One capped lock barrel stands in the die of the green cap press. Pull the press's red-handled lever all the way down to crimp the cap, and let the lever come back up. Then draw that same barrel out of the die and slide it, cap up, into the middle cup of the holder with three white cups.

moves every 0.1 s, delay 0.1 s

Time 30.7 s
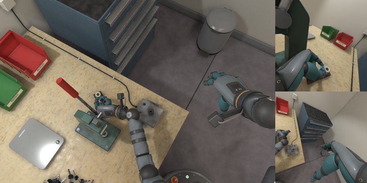C569 R554661306500600500476500597096t515488623i521606624m504606625r487607622l472604602e625633278 L451767344468557575591498541004t514468624i516442626m507455562r490457556l478458551e509741254

L496497496507501485500i501508498
L496498496506501486500t502492498m500500501
L499500498504500492500r500500501l500500501
L500501499
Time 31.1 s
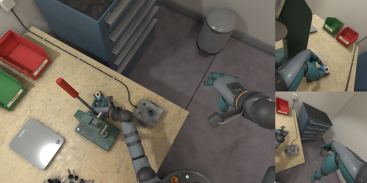C569 R554661306500600500476500597096t515488623i521606624m504606625r487607622l472604602e625633278 L449766343480555581589476539005t514468624i516442626m507455563r490457556l478458551e506741252

L501501499500500499500
hold
L501499499i501508497m500500501
hold
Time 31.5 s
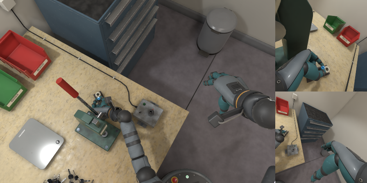C569 R554661306500600500476500597096t515488623i521606624m504606625r487607622l472604602e625633278 L449766343480555581588474539005t514468624i516442626m507455563r490457557l478458552e506741252

Lt502490498i501509497
L502500499t502488497i501511497
L502502499i502512496m500500499
L501502499r500500499
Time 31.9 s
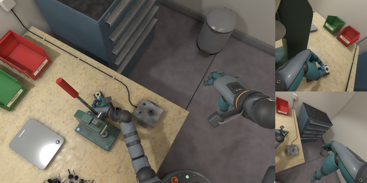C569 R554661306500600500476500597096t515488623i521606624m504606625r487607622l472604602e625633278 L449767343480555581588474539004t515467624i516441626m507455564r490457557l478458552e506741252

L501501499l500500499
L501500499i501512496
L500500499t502488497
Lt502488496
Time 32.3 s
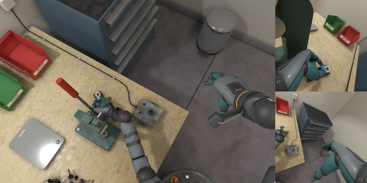C569 R555661306500600500476500597096t515488623i521606624m504606625r487607622l472604602e625633278 L449767343480555581588474539004t515467625i516442626m507455563r490457556l478458551e506741252

L500500499500500501500
L502500499498500504500
L504500500496500508500
L505499501495500511500
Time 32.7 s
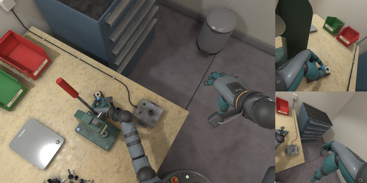C569 R554661306500600500476500597096t515488623i521606624m504606625r487607622l472604602e625633278 L449767343478556580589479539004t516467624i516442626m507455563r490457556l478458551e506741252

L506500501495500512500
L505501501496500511500
L504501501496500509500
L503502500
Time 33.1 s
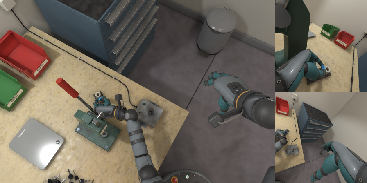C569 R555661306500600500476500597096t515488623i521606624m504606625r487607622l472604602e625633278 L450768344468557576592497540004t516467624i516442626m507455563r490457556l478458551e508741253

L502503499
hold
hold
L500499499500500501500t499491498i502509497
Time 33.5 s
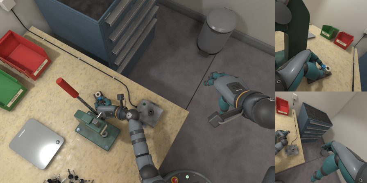C569 R555661306500600500476500597096t515488623i521606624m504606625r487607622l472604602e625633278 L451769344467557575592500540002t517466624i516443625m507455563r490457556l478458551e509741254

Lt498493498i501507497l501500500
Lt499493498
Li501507498
hold
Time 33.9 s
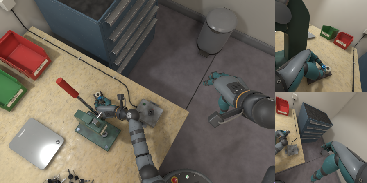C569 R555661306500600500476500597096t515488623i521606624m504606625r487607622l472604602e625633278 L451769344467557575592501540002t516466624i516443625m507455563r490457556l478458551e509741254

hold
L500500499
hold
L501500499
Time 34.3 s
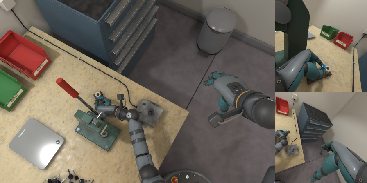C569 R555661306500600500476500597096t515488623i521606624m504606625r487607622l472604602e625633278 L451769344467557575591501540002t516466624i516443626m507455563r490457556l478458551e509740254

hold
L502500499
hold
L502500499
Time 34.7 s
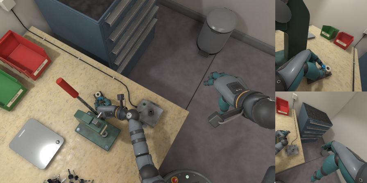C569 R555661306500600500476500597096t515488623i521606624m504606625r487607622l472604602e625633278 L451769344467557575591501540002t516466624i516443626m507455563r490457556l478458551e509740254

L501501498
hold
hold
Lt500491498i501509497
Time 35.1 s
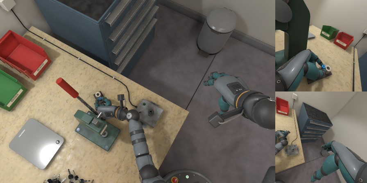C569 R555661306500600500476500597096t515488623i521606624m504606625r487607622l472604602e625633278 L451769344467557575592501540002t516466624i516443626m507455563r490457556l478458551e509741254

Lt500490497i502511496
Lt500489497
hold
L501500499i501510496
